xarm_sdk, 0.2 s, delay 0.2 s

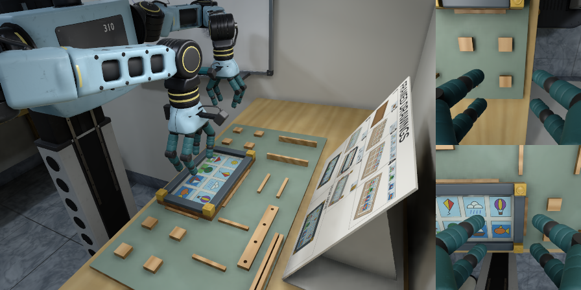R 400 -67 151, 0 1 -100, -1 -100 -1, 49, tips 18 -32 131, 19 33 131, -19 33 131, -19 -33 131. L 313 267 148, 0 0 -100, -100 1 0, 50, tips 19 33 131, 19 -33 131, -19 -33 131, -19 33 131. Base. Camera 720 -497 492, -44 74 -50, 88 47 -9
right.set_servo_cartesian([399.8, -66.8, 150.9, -179.3, -0.2, -0.4])
right.set_gripper_position(373)
right.move_thumb(18.3, -32.4, 131.3)
right.move_index(18.6, 32.8, 131.2)
right.move_middle(-18.6, 32.8, 131.0)
right.move_ring(-18.6, -33.2, 131.0)
left.set_servo_cartesian([313.1, 267.3, 148.1, -179.9, -0.2, -90.4])
left.set_gripper_position(379)
left.move_thumb(18.5, 32.9, 131.2)
left.move_index(18.6, -33.2, 131.1)
left.move_middle(-18.6, -32.7, 131.3)
left.move_ring(-18.6, 33.2, 131.0)
base.move(0.0, 0.0, 0.0)

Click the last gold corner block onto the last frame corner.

right.set_servo_cartesian([398.4, -85.2, 150.9, -180.0, 0.3, -0.4])
right.set_gripper_position(376)
right.move_thumb(18.2, -32.6, 131.4)
right.move_index(18.6, 33.2, 131.3)
right.move_middle(-18.6, 32.7, 131.6)
right.move_ring(-18.6, -33.4, 131.7)
left.set_servo_cartesian([313.4, 267.8, 147.8, -179.9, -0.1, -90.4])
left.set_gripper_position(381)
left.move_thumb(18.5, 32.9, 131.5)
left.move_index(18.6, -33.1, 131.6)
left.move_middle(-18.6, -32.8, 131.2)
left.move_ring(-18.6, 33.3, 130.9)
base.move(-0.2, -0.1, 0.0)
